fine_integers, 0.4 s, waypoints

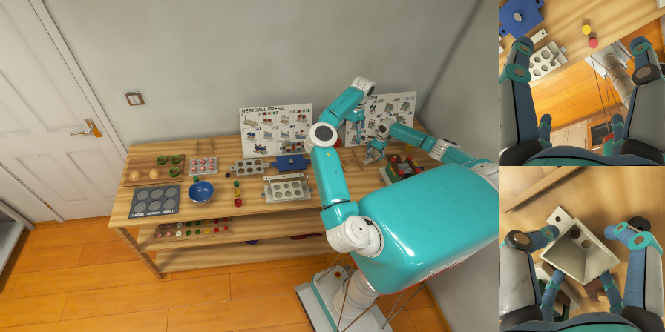R 545 -371 51, -1 -1 -100, 6 -100 1, 71, tips 0 -43 123, 42 0 123, 0 41 123, -41 0 123. L 468 -39 416, 0 0 -100, -1 -100 0, 126, tips 0 73 123, 73 0 123, 0 -73 123, -73 0 123. Base. Camera -198 645 1211, 62 -21 -76, -36 -93 -4
54526,-37078,5142,31281,1009,-182,7075,0,-4303,12344,4239,0,12347,0,4111,12314,-4115,0,12311,46846,-3892,41634,-31407,214,-50,12610,0,7269,12314,7280,0,12308,0,-7277,12310,-7280,0,12308,0,0,0

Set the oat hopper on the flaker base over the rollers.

54524,-37075,5140,31281,1009,-183,6957,0,-4333,12344,3478,0,12350,0,4011,12314,-3352,0,12314,46846,-3891,41636,-31407,214,-45,12610,0,7274,12311,7282,0,12307,0,-7281,12308,-7281,0,12308,1,-3,7
